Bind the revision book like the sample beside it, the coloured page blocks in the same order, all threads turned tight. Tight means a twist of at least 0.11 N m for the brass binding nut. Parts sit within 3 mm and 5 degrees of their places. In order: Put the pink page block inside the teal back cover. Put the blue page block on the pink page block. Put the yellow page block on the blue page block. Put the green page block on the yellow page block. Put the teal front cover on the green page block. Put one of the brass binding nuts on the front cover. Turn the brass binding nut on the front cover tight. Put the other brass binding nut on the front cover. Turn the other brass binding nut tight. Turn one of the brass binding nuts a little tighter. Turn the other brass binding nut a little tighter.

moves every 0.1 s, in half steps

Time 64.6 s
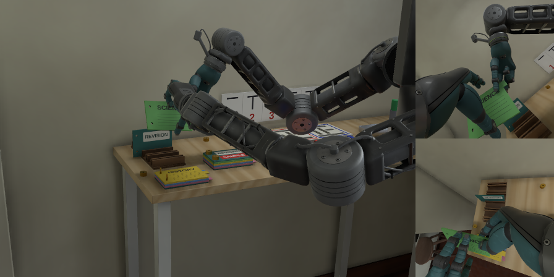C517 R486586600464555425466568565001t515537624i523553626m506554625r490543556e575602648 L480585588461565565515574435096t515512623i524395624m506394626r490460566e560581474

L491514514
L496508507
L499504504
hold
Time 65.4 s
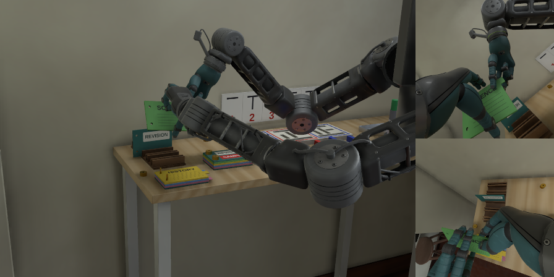C517 R486586600464555425466568565001t515537624i523553626m506554625r490543556e575602648 L478588590462564567517576437091t514507624i524401625m506400626r490460566e560586478

Li500505500m500504500
Lt500503501i500501500m500499500
R498500499 Lt500496501i500502500m500503500r500500499
Lt501487502i500506501m500508500r500500497
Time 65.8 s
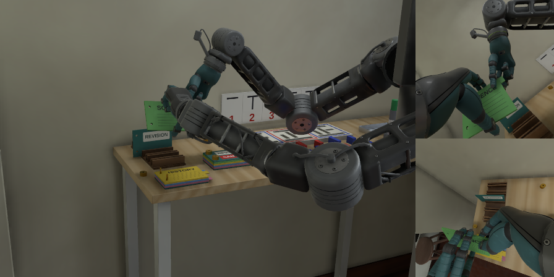C517 R486586600464555425466568565001t515537624i523553626m506554625r490543556e575602648 L478588590462563568516577438085t515505625i524404626m506404626r490460566e561586479

L502500501t501481502i499509501m500510499
Lr500500497
Lm500509499r500500497
Lt500484501i500508501
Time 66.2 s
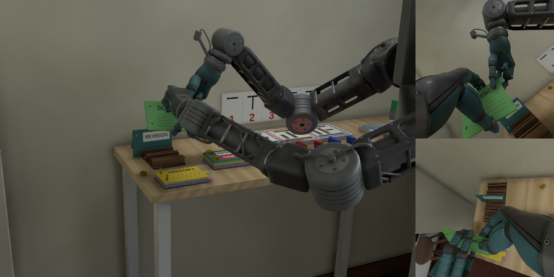C517 R486586600464555425466568565001t515537624i523553626m506554625r490543556e575602648 L479588590462563568516577438080t515502626i523406626m506406625r490460562e561586479

L500500500r500500497
Rt501508497i499494498m500497499
R500500500499502497500t500503499i500498499m500499499 Lr500499497
R500500500497504495500t500499500i500501500m500501500
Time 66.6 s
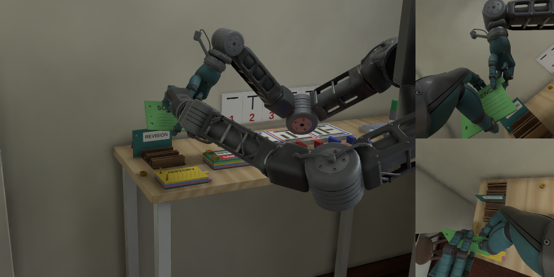C517 R486586600464555425467568565001t515537624i523553626m506554625r490543556e575602648 L479588590462563568516577438080t515502625i524406626m506406625r490460559e561586479

Rt500497500i500503500m500503500
Rt500495500i500506500m500505500 Lm500509500r500499499
Rt500490500i500514500m500511500r500498504
R501498503t500494500i500510500m500508501r500497506
